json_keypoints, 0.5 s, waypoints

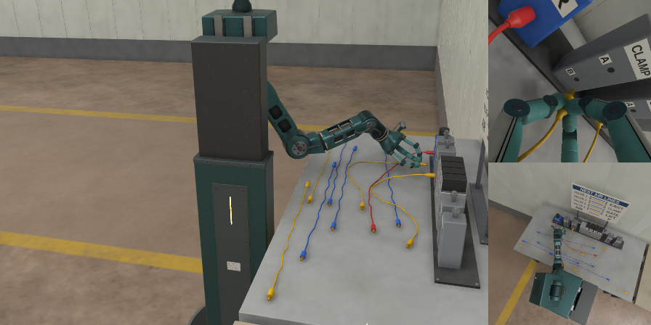R 285 -570 57, -15 -85 -51, -90 -10 43, 5, tips 0 -14 152, 3 2 147, -13 8 152. Base. Camera -1620 -495 874, 87 27 -40, 28 -96 -4
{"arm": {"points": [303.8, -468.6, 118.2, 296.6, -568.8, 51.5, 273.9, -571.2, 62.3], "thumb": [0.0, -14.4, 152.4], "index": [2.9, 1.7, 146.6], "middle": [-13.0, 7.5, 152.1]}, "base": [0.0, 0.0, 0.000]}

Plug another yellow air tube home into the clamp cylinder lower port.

{"arm": {"points": [304.6, -472.0, 116.5, 294.2, -572.6, 51.1, 276.2, -574.4, 59.7], "thumb": [-1.0, -3.3, 147.3], "index": [3.8, 1.6, 147.4], "middle": [-1.2, -3.4, 144.8]}}
